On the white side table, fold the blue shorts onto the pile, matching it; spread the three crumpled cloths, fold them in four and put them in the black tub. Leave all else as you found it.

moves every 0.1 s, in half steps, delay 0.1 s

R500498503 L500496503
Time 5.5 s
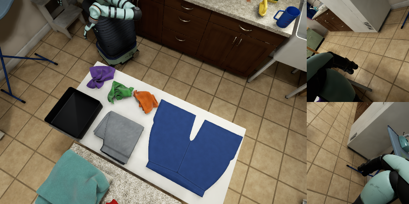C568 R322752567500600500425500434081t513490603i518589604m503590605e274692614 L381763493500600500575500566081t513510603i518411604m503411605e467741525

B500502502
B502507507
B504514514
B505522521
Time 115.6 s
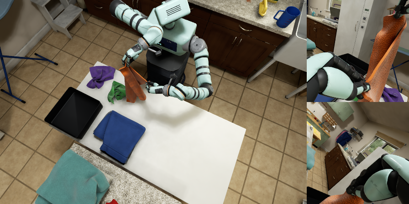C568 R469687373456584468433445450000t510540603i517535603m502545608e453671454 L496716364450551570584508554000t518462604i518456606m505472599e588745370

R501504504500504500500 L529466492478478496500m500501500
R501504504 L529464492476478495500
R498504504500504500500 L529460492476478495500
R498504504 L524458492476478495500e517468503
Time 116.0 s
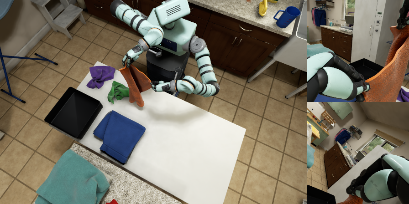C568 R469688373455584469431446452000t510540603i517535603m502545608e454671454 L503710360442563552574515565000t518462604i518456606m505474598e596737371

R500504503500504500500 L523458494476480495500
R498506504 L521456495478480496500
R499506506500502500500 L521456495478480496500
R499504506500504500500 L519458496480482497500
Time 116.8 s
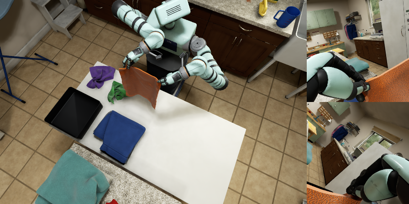C568 R469691373454584471429445455000t510540603i517534603m502545608e456671453 L511694355437576514556533576000t518462604i518456606m505474598e602723374

L501490504497498500500
hold
hold
hold
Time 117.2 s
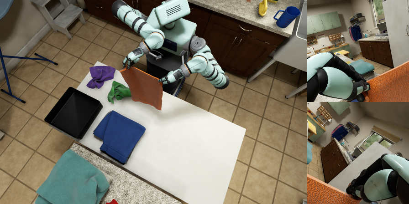C568 R469692373454584471429446455000t510540603i517534602m502545608e456671453 L512693355437577511555534576000t518462604i518456606m505474598e602723374

hold
hold
hold
hold
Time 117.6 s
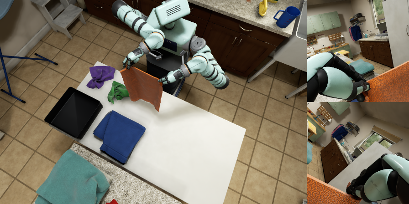C568 R469692373454584471429446455000t510540603i517534602m502545608e456671453 L512693355437577511555534576000t518462604i518456606m505474598e602723374

B502505500
B505514500
B509524500
B513533500
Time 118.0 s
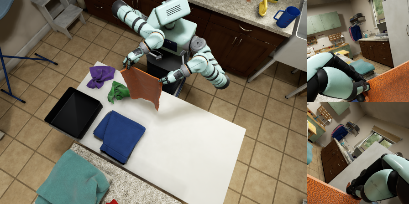C568 R472692370454584471429446455000t510540603i517534602m502545608e460671448 L515692352437577511555534576000t518462604i518456606m505474598e606723369

B517541499
B519548499
B521554500
B523558500
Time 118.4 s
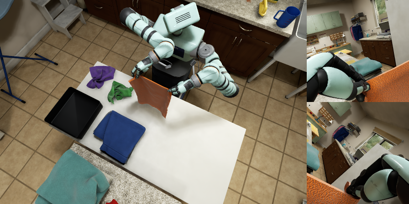C568 R485692355454584471429446455000t510540603i517534602m502545608e474671432 L528693337437577511555534576000t518462604i518456606m505474598e620723353

B524561499
B524562499
B524562500
B524560500
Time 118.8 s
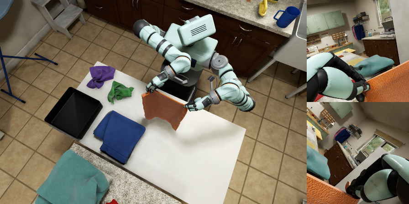C568 R505692334454584471429446455000t510540603i517534602m502545608e494671411 L547693316437577511555534576000t518462604i518456606m505474598e640723331

B522556499
B520551499
B518544500
B515537500
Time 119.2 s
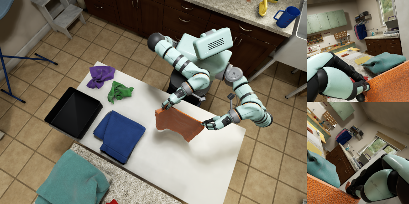C568 R522692315454584471429446455000t510540603i517534602m502545608e510671393 L565693296437577511555534576000t518462604i518456606m505474598e655722313

B511528500
B507519500
B503509500
hold
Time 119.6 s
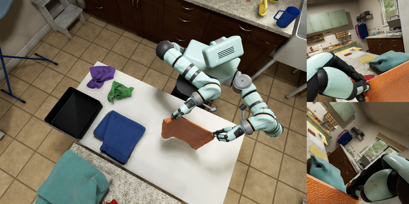C568 R530692306454584472429446455000t510540603i517534602m502545608e516671387 L573693287437577511555534576000t518462604i518456606m505474598e662722306

hold
hold
hold
hold
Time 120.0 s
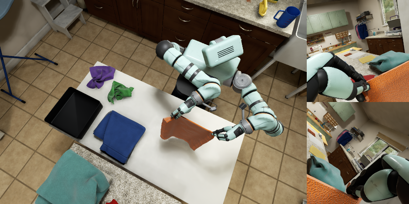C568 R529692307454584471429446455000t510540603i517534602m502545608e517671386 L572692289437577511555534576000t518462604i518456606m505474598e662723306

hold
hold
R496496508
hold
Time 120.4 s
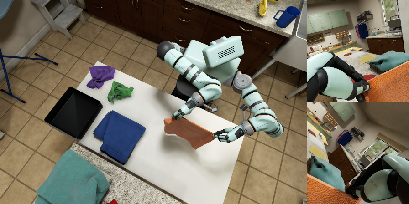C568 R530692306454584471429446455000t510540603i517534602m502545608e516671386 L572693288437577511555534576000t518462604i518456606m505474598e662723306

hold
hold
hold
hold
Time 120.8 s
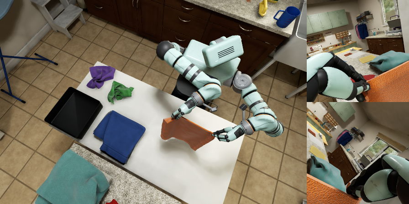C568 R530692306454584471429446455000t510540603i517534602m502545608e517671386 L572693288437577511555534576000t518462604i518456606m505474598e662723306

hold
hold
hold
hold
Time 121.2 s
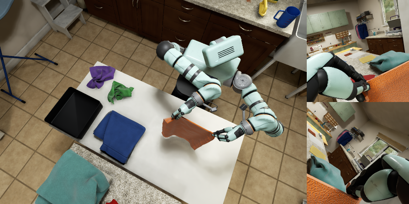C568 R530692307454584471429446455000t510540603i517534602m502545608e516671386 L572693288437577511555534576000t518462604i518456606m505474598e662723306

hold
hold
hold
hold
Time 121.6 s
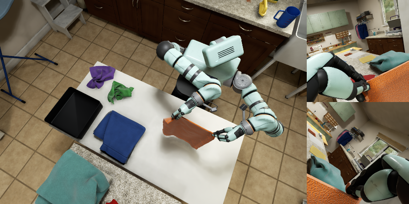C568 R530692307454584471429446455000t510540603i517534602m502545608e517671386 L572693288437577511555534576000t518462604i518456606m505474598e662723306

hold
hold
hold
hold
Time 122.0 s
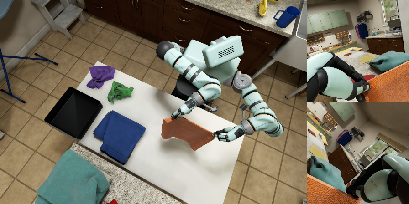C568 R530692307454584471429446455000t510540603i517534602m502545608e516671386 L572693288437577511555534576000t518462604i518456606m505474598e662723306

hold
hold
hold
hold
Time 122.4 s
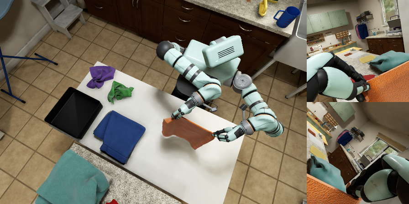C568 R530692307454584471429446455000t510540603i517534602m502545608e517671386 L572693288437577511555534576000t518462604i518456606m505474598e662723306

hold
hold
hold
hold
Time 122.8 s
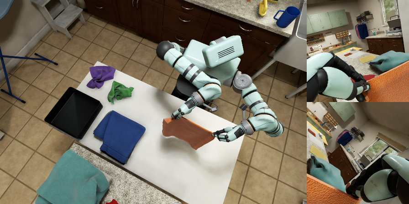C568 R530692307454584471429446455000t510540603i517534602m502545608e517671386 L572693288437577511555534576000t518462604i518456606m505474598e662723306

hold
hold
hold
hold
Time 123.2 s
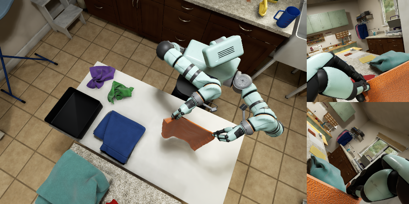C568 R530692307454584471429446455000t510540603i517534602m502545608e517671386 L572693288437577511555534576000t518462604i518456606m505474598e662723306

hold
hold
hold
hold
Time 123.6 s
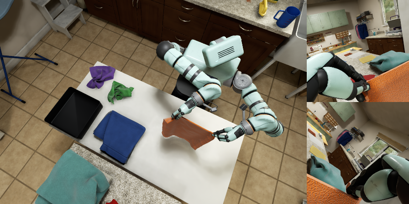C568 R530692307454584471429446455000t510540603i517534602m502545608e517671386 L572693288437577511555534576000t518462604i518456606m505474598e662723306

hold
hold
hold
hold
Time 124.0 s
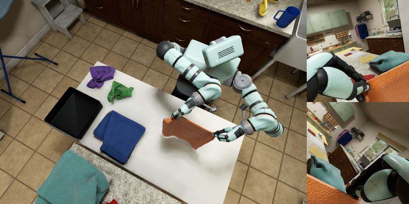C568 R530692307454584471429446455000t510540603i517534602m502545608e517671386 L572693288437577511555534576000t518462604i518456606m505474598e662723306

hold
hold
hold
hold
